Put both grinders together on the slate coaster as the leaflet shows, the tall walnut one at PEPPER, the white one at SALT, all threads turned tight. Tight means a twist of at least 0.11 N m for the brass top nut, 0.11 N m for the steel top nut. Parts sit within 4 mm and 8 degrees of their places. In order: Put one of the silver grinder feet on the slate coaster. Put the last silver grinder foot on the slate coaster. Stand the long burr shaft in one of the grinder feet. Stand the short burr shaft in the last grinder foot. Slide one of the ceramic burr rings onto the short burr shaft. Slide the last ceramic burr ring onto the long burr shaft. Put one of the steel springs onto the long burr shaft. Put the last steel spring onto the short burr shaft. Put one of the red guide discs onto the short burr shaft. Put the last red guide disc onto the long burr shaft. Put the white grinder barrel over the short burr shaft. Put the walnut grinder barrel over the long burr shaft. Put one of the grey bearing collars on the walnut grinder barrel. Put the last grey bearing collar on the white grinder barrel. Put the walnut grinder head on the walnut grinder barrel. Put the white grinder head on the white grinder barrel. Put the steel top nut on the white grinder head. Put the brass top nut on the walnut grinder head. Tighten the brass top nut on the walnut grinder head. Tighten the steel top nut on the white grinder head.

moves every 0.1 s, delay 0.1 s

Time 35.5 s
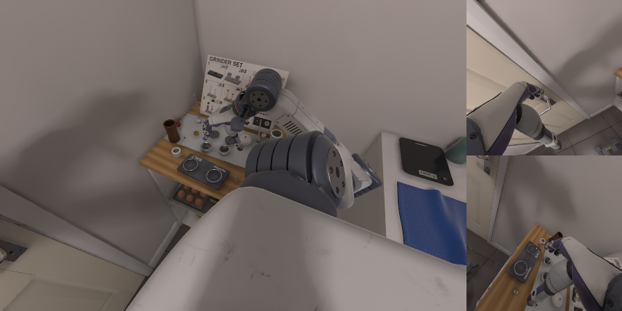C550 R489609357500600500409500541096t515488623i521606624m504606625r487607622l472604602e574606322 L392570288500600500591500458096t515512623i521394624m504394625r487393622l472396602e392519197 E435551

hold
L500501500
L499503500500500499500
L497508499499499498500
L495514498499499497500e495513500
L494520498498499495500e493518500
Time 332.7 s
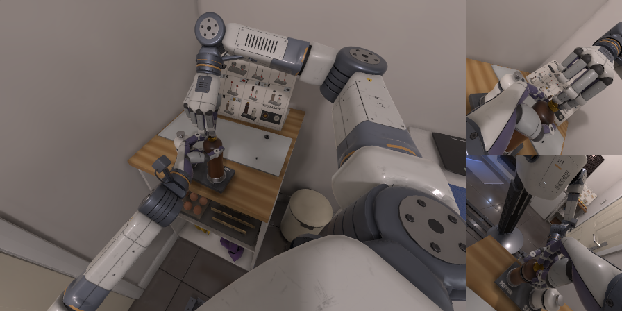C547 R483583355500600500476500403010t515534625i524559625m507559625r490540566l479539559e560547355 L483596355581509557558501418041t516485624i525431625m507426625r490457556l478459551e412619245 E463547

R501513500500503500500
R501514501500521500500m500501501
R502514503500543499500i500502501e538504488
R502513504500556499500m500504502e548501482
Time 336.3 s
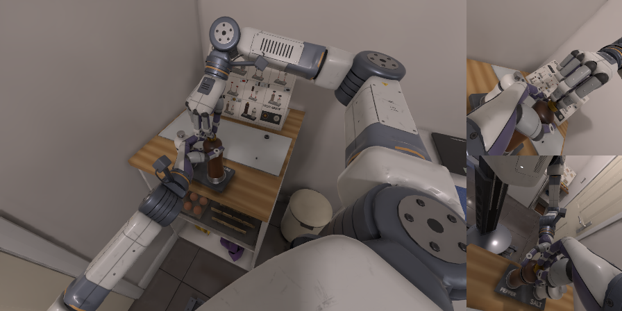C546 R483584355499600500439499421007t515535625i523556624m506558624r490540566l479539559e570549353 L483596356581509557558501418041t516484624i524430625m507426625r490457556l478459551e412619246 E463547

R502513503500557499500i501505502
R502512503500555499500i501506503
R502512502500551499500m500503503
R502512502500550499500i501506502m500504502
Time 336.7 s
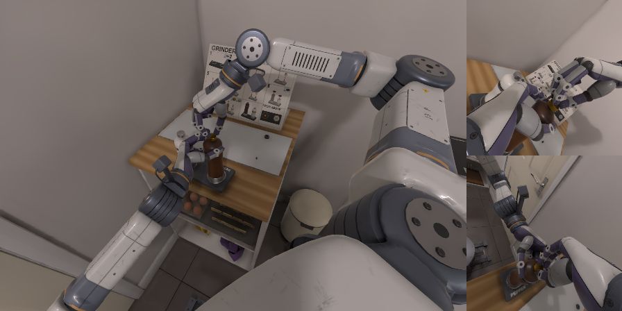C546 R483584355499600500401499488008t515535625i524557625m506557624r490540566l479539559e585548345 L483596356581509557557501418041t516484624i524430625m507426625r490457556l478459551e412619246 E463547

R501511500500550499500i500501500m501505504
R501511500499549499500t500501499i499497499m501506504e491493505
R500511500499551499500e479488512
R500511500499554499500m500506505
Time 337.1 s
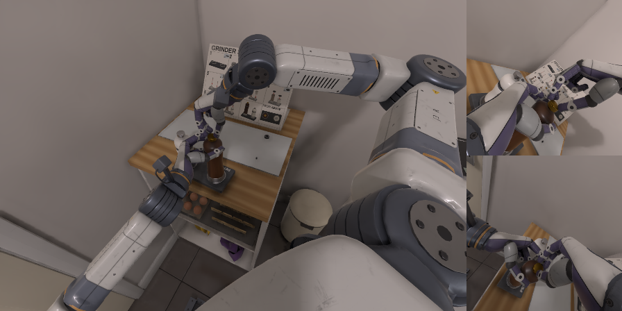C546 R483585355499600500415499553011t515534625i524562626m506557623r490540566l479539559e587547344 L483596356581509557557501418041t516484624i524431625m507426625r490457556l478459551e412619246 E463547

R499507500499546499500m500507505
R499498501500527499500i500497499m500499500
R499494502501500500500t503501501m500497498
R500495502501472500500t503501501i499496499 Lt501472494m499516495
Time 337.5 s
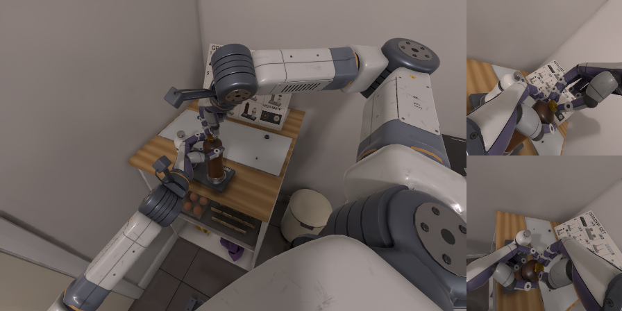C547 R483585355500600499459501591013t513534624i524561626m507563628r490540566l479539559e576542350 L484596355582508557557501418041t516484624i524431625m507426625r490457556l478459551e412619245 E463547

R502498501500454500500i500499499m500498498
R502499501500449501500i500501500
R500500502500449502500t499499500
R499500503500450502500e510504493
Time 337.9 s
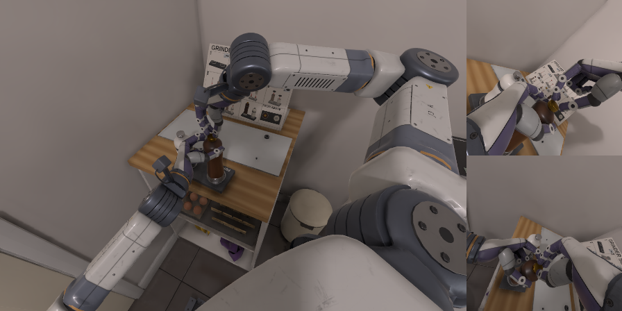C547 R483584355501600499419501559008t516535625i524558625m507559625r490540566l479539559e585546345 L483596355581509557557501418041t516484624i524431625m507426625r490457556l478459551e411619245 E463547

R499500503500450501500
R500499502500450501500
R500501501500448501500
R499501502500446501500
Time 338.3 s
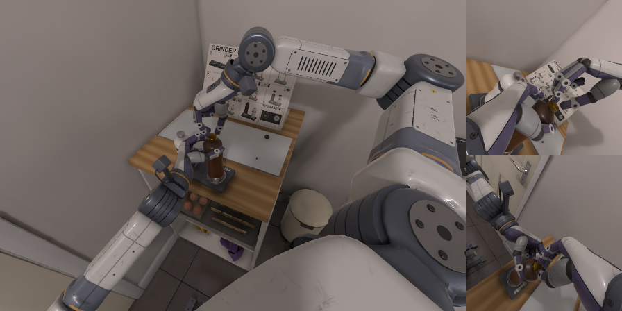C547 R483583355501600500400501493010t515534625i524559625m507559625r490540566l479539559e586547344 L483596355581509557557501418041t516484624i524431625m507426625r490457556l478459551e412619245 E463547

R498501502500443501500e462498520
R498500501500441500500
R499500501500440500500
R499501500500448500500
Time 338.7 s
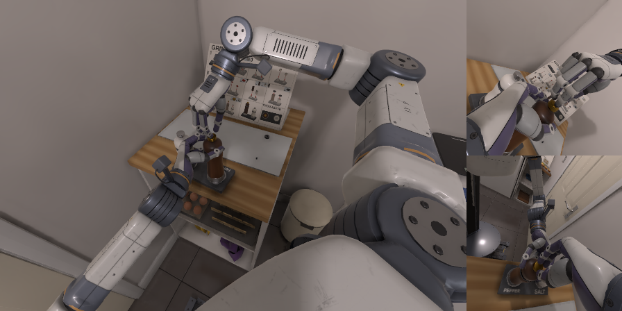C547 R483583355500600500434500425010t515534625i524559625m507559625r490540566l479539559e572547351 L483595355581509557558501418041t516484624i524431625m507426625r490457556l478459551e412619245 E463547

R499501501500470499500 Lt500472494
R500500501500489499500
hold
hold
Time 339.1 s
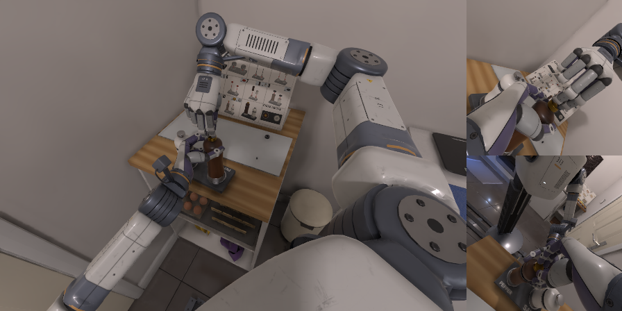C547 R483583355500600500475500403010t515534625i524559625m507559625r490540566l479539559e560548355 L484595355581508557557501418041t516484624i524431625m507426625r490457556l478459551e412619245 E463547

R500501500
R499502500
R500508501e500498500
R500513501500503500500
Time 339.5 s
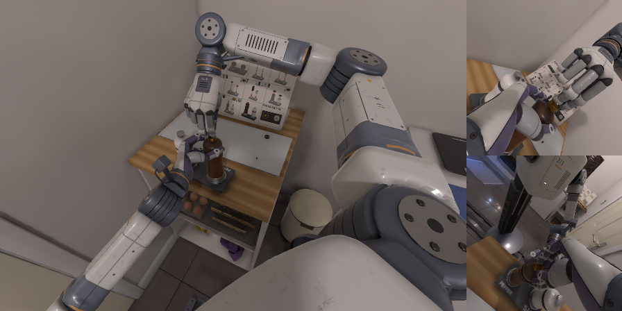C547 R483583355500600500476500403010t515534625i524559625m507559625r490540566l479539559e560548355 L483595355581509557557501418041t516484624i524431625m507426625r490457556l478459551e412619245 E463547

R501514501501521499500
R502513503501543499500m500502502
R503513504500556499500m500503503
R503513505500560499500m500504504e550501478
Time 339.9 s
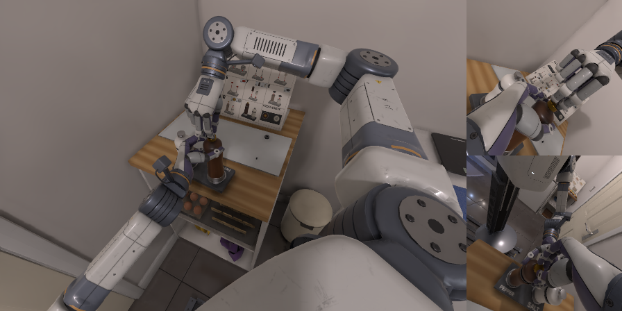C546 R483584355500600500450500413007t515534625i524557624m506556623r490540566l479539559e567548354 L483596356581508557557501418041t514484624i524431625m507426625r490457556l478459551e412619246 E463547

R502513503500558499500i500503502m500505504
R501513503500557499500m500506504 Lt503473494m499518494
R502513503500553500500i500504502m500507504
R502513503500550499500m500508504
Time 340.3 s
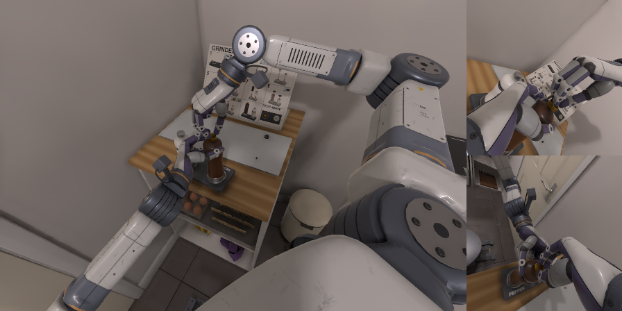C546 R483584355500600500403500476007t515534625i523557625m506556624r490540566l479539559e584548346 L483595356581509557557501418041t514484624i524431625m507426626r490457556l478459551e412619246 E463547

R502513502499549499500
R501513501499548499500m501507504
R500510501499548499500m501499500e489493507
R500510501499550499500t502500500m500496498e476487513
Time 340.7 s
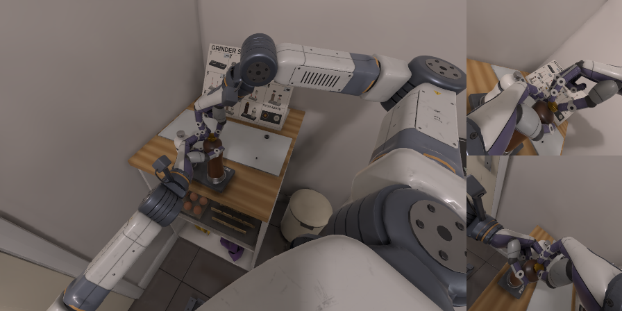C547 R483585355499600500410499543012t514535624i524560626m506563628r490540566l479539559e588547343 L483595356581509557557501418041t515484624i524431625m507426625r490457556l478459551e412619246 E463547

R499510501499554498500e463484520
R499505501500543499500t503500500m500498498e464487517
R499498501500523499500e478492510
R500495502500494499500t504500500m500499499
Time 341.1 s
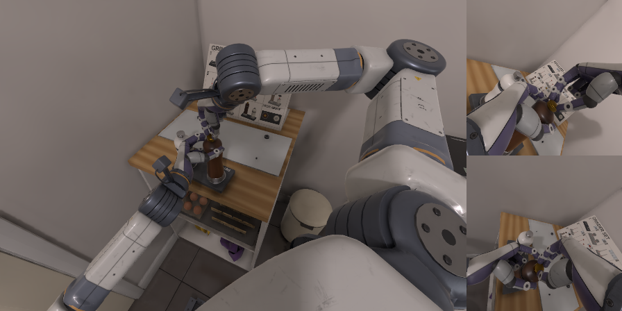C547 R483585355499600500455500589011t513534624i524561626m506560626r490540566l479539559e577542349 L483595356581508557557501418041t515484624i524431625m507426625r490457556l478459551e412619246 E463547

R501496502500466499500i500499499
R502499501500451500500t500501500i500498499
R502500501500448501500t499500500
R500500502500449501500t498500500i500499500
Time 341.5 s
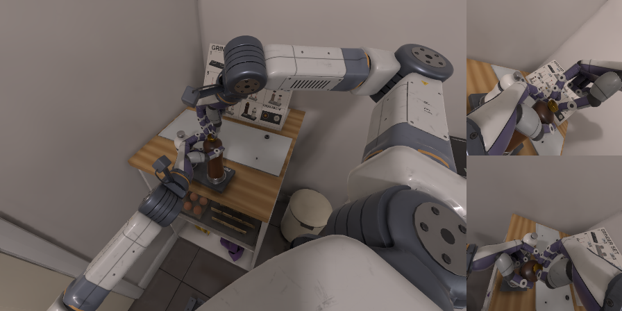C547 R483584355501600499429501570010t517534624i524560626m506559625r490540566l479539559e583545346 L483596355581509557557501418041t516484624i524431625m507426625r490457556l478459551e412619245 E463547

R500500503500450501500
R500500502500450501500e499503501
R500500502500449501500
R499500502500448501500
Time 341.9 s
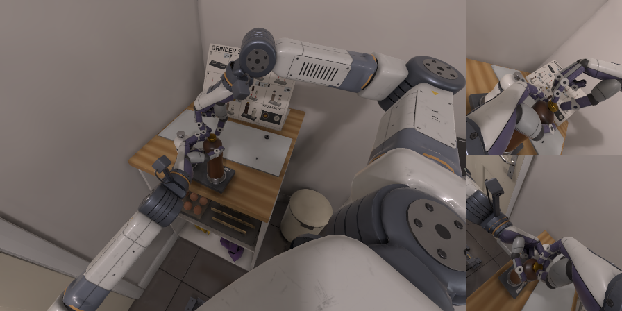C547 R484584355501600500400501507010t515534624i524559626m506559625r490540566l479539559e587548343 L483596355581509557557501418041t516484624i524431625m507426625r490457556l478459551e412619245 E463547

R498500502499445501500e471499517
R499501501499443500500
R499501501500441500500
R498501501500441500500e448499520
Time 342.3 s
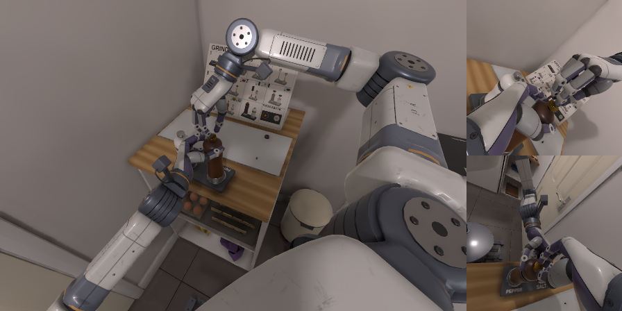C547 R483583355500600500417500445010t515534624i524559626m506559625r490540566l479539559e576547350 L483595355581509557558501418041t516484624i524431625m507426625r490457556l478459551e412619245 E463547

R498504501500453500500
R499511501500474499500
R501514501500504499500
R503514502501534499500e532503490
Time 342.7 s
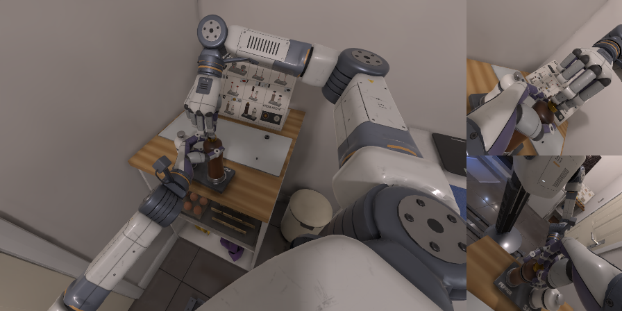C547 R483584355499600499475499403009t515534624i523558625m506559625r490540566l479539559e561548356 L484596355581508557558501418041t516484624i524431625m507426625r490457556l478459551e412619245 E463547

R504513504501553498500m500501501e548501483
R503513505500559498500e551502479
R502513504500560499500i501503501m500502502
R502513503500557499500i501504501
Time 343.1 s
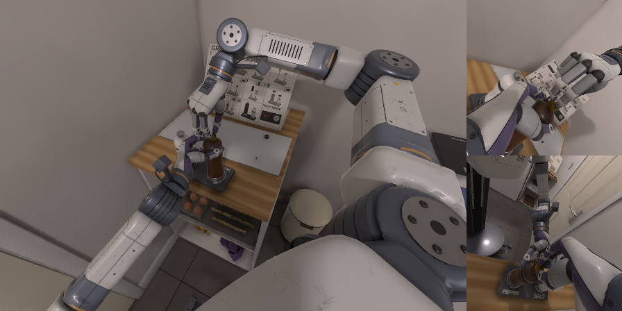C546 R483584355500600499425499434008t515534624i523557624m506558624r490540566l479539559e575548351 L483595356581509557558501418041t515484624i524431625m507426626r490457556l478459551e411619246 E463547

R502512503500555499500
R502512503500552499500i500504502m501503503
R501511501500550499500m501504504 Li498512497
R501510500500548499500
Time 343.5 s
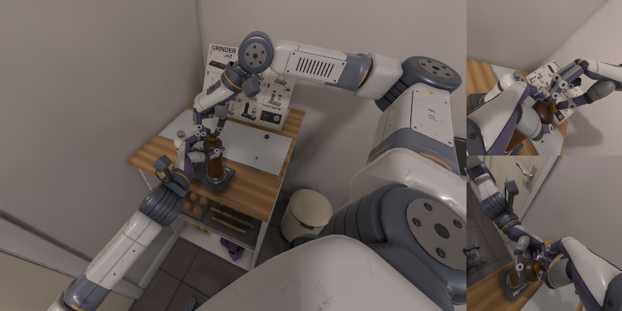C547 R483585355499600500400499504010t515534624i524561626m506557623r490540566l479539559e587548344 L484595356582508557557501418041t515484624i524431625m507426626r490457556l478459551e412619246 E463547

R501510500499548499500t500501500i500499500m500506505e492493504
R501511500499550499500m500507505e482488510
R500511500499554499500t501502500i500498499m500508505e470486517
R499508499499549499500m501509506
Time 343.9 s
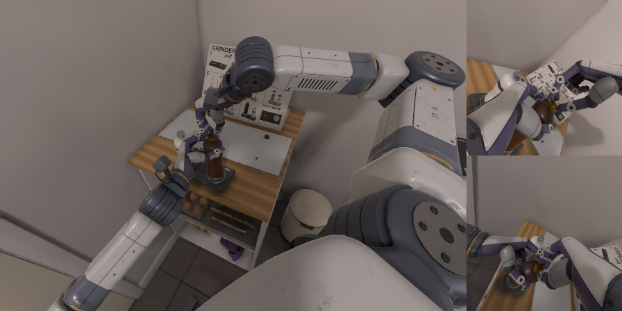C547 R483585355499600500424499565010t514533624i524561626m506556623r490540566l479539559e585545345 L483596355581509557557501418041t515484624i524431625m507426626r490457556l478459551e412619246 E463547

R499502500499530499500t501503500
R500497501500505499500t502503500m501509506
R501496502500477500500m500498498
R501497501500456501500m499495497
